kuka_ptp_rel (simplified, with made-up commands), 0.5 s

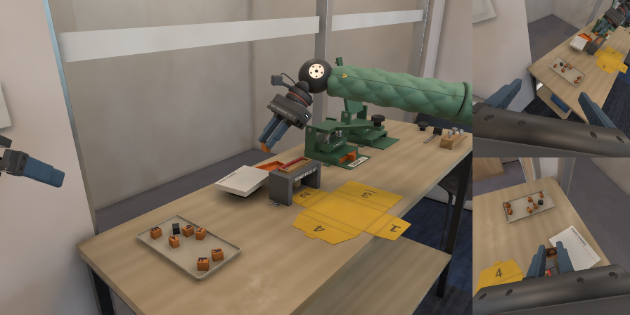R joints 85 51 -76 98 -65 66 -53, 829 -173 172, 8 68 -73, 99 4 15, 21. L joints 36 57 5 131 -93 91 6, 615 364 300, 59 -50 -63, -67 -74 -4, 110. Torso joints 509. Camera 99 313 478, 82 -44 -37, -49 -87 -4

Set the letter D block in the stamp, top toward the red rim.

R: PTP_REL {A1 -1.92, A2 4.93, A3 1.43, A4 -4.91, A5 6.82, A6 9.57, A7 -18.12}
R: GRIP(0.3)
